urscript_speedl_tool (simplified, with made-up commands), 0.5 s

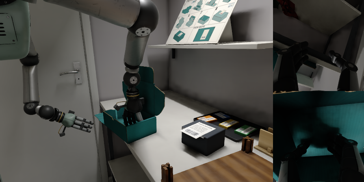R -30 386 787, 0 100 1, -55 -1 84, 49, tips 0 -34 145, 23 32 147, 0 33 147, -23 33 147. L -314 458 963, 79 54 28, -51 34 79, 58, tips 0 39 145, 23 -37 146, 0 -37 146, -23 -37 146. Base. Camera 1186, -1 26 97, 100 6 0

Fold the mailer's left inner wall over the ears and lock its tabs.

right: speedl(in_tool([-0.001, 0.000, 0.000, 0.00, 0.00, 0.00]), a=5)
right: rq_move(140)
right: set_thumb([0.000, -0.003, 0.000])
right: set_index([0.000, 0.000, 0.000])
right: set_middle([0.000, 0.000, 0.000])
right: set_ring([0.000, 0.000, 0.000])
left: speedl(in_tool([-0.082, -0.011, 0.059, 0.01, 0.00, -0.04]), a=5)
left: rq_move(137)
left: set_thumb([0.000, 0.000, 0.000])
left: set_index([0.000, 0.000, 0.000])
left: set_middle([0.000, 0.000, 0.000])
left: set_ring([0.000, 0.000, 0.000])
set_base([0.000, 0.000, 0.000])
